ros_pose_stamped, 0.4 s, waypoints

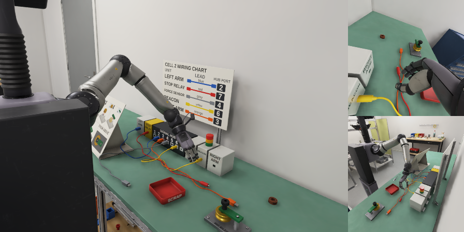R -20 -591 108, -8 -42 -90, -92 38 -10, 26, tips 12 20 104, 18 59 106, 4 59 105, -11 59 102. Base. Camera -658 47 585, 74 -60 -32, -62 -79 4
pose: {position: {x: -0.0198, y: -0.5908, z: 0.1083}, orientation: {x: 0.532, y: -0.818, z: 0.158, w: 0.154}}
gripper: {position: 0.0259}
thumb: {thumb_x: 0.0123, thumb_y: 0.0202, thumb_z: 0.1044}
index: {index_x: 0.0179, index_y: 0.0588, index_z: 0.1057}
middle: {middle_x: 0.0035, middle_y: 0.0586, middle_z: 0.1051}
ring: {ring_x: -0.0106, ring_y: 0.0590, ring_z: 0.1023}
base: {forward: 0.0000, left: 0.0000, turn_left: 0.000}

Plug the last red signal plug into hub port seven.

pose: {position: {x: -0.0537, y: -0.5883, z: 0.0920}, orientation: {x: 0.343, y: -0.916, z: 0.166, w: 0.125}}
thumb: {thumb_x: 0.0117, thumb_y: 0.0207, thumb_z: 0.1044}
index: {index_x: 0.0171, index_y: 0.0591, index_z: 0.1057}
middle: {middle_x: 0.0036, middle_y: 0.0586, middle_z: 0.1051}
ring: {ring_x: -0.0105, ring_y: 0.0594, ring_z: 0.1023}
base: {forward: -0.0001, left: 0.0001, turn_left: 0.000}
